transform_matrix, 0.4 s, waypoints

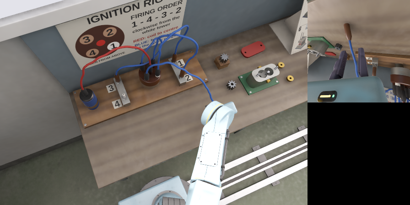R 338 -278 102, 24 -30 -92, 5 95 -30, 29. Base. Camera 190 44 939, 31 -15 -94, -38 -92 2
matrix: -0.969 0.052 0.242 0.338 -0.024 0.953 -0.301 -0.278 -0.246 -0.297 -0.922 0.102; gripper: 0.029
base: 0.000 0.000 0.000

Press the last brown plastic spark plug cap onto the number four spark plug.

matrix: -0.976 -0.020 0.216 0.327 -0.085 0.952 -0.294 -0.305 -0.200 -0.305 -0.931 0.068
